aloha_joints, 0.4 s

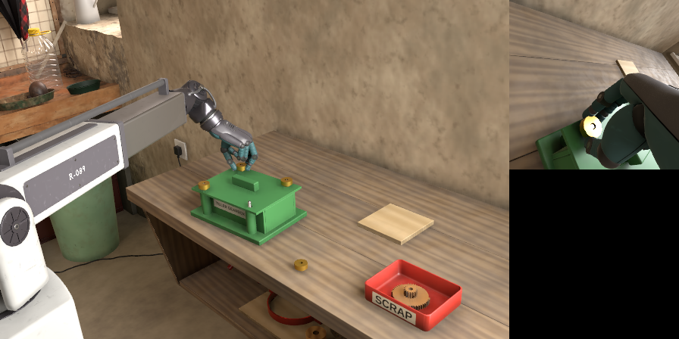R joints -18 85 261 -37 -79 85, 822 133 101, 1 0 -100, 47 -88 1, 18, tips 8 31 121, 26 62 123, 7 66 123, -8 28 64, -17 31 56. Torso joints 659. Base. Camera -257 -791 743, 70 57 -42, 60 -79 -7
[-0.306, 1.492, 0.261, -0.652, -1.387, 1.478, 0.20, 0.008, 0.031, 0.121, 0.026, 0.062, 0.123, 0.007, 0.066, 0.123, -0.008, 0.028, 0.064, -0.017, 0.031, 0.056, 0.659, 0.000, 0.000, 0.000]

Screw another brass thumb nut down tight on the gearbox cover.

[-0.308, 1.493, 0.271, -0.650, -1.447, 1.556, 0.05, 0.027, 0.066, 0.102, 0.021, 0.045, 0.116, 0.005, 0.046, 0.113, -0.008, 0.028, 0.063, -0.016, 0.031, 0.057, 0.659, 0.000, 0.000, 0.000]
